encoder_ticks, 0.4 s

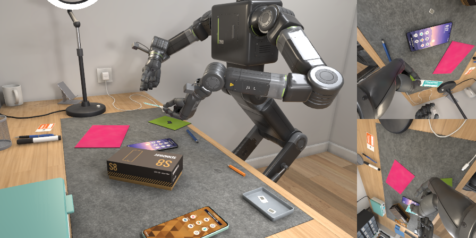R joints 54 37 -65 121 -136 65 9, 464 0 164, 50 84 -20, 10 -28 -95, 13, tips 15 27 124, 15 66 125, 6 43 74, -10 40 67, -22 39 60. L joints 15 56 -27 118 76 -55 150, 429 166 106, 47 -87 -13, 6 -11 99, 0, tips 14 -43 124, 17 -52 125, 6 -45 63, -10 -43 56, -22 -41 51. Torso joints 279. Camera 765 1015 377, -39 -86 -32, -91 41 1
2663,2472,1308,3424,502,2793,2147,13,15,27,124,15,66,125,6,43,74,-10,40,67,-22,39,60,2221,2687,1743,3391,2918,1427,3759,0,14,-43,124,17,-52,125,6,-45,63,-10,-43,56,-22,-41,51,279

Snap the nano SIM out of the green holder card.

2567,2464,1321,3407,490,2740,2239,13,15,27,124,15,67,125,6,43,74,-10,40,66,-22,39,60,2363,2497,1633,3337,2750,1333,3880,1,22,-69,111,22,-25,110,6,-45,64,-11,-43,56,-22,-41,51,279
